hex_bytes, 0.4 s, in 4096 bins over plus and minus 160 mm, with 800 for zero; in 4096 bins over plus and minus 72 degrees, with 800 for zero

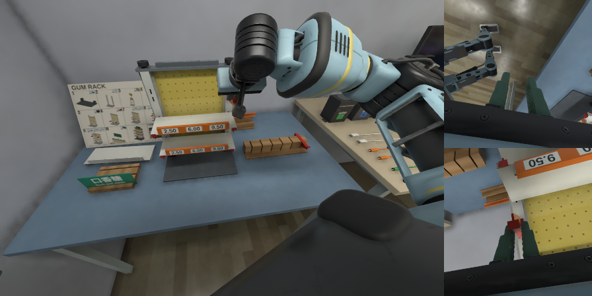R 36 197 440, -9 70 71, -99 0 -13, 13. L -336 279 9, 23 97 3, -27 3 96, 28. Base. Head -29 43. Camera 521, 0 69 73, 100 0 0

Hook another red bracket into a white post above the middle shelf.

8087FF800800805803B5D800800800800800800BFD800800800800800
